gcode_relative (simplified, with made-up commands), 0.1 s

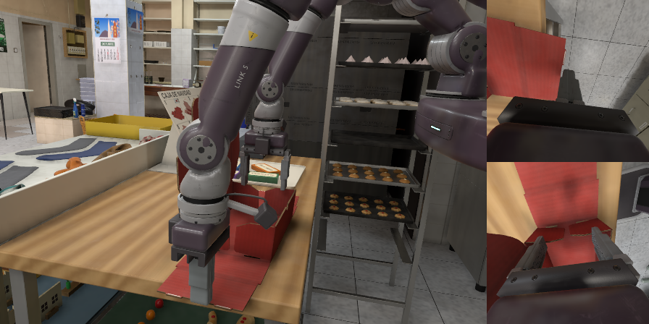R 463 -104 84, 0 0 -100, -100 5 0, 87. L 481 289 26, 0 0 -100, 7 100 0, 0. Base. Camera 325 734 347, 21 -94 -25, -97 -23 4

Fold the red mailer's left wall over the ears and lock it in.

T1 G91 G1 X0.0 Y0.0 Z0.0 A0.0 B0.0 C0.0 S87.8
T2 G91 G1 X0.0 Y0.3 Z-3.5
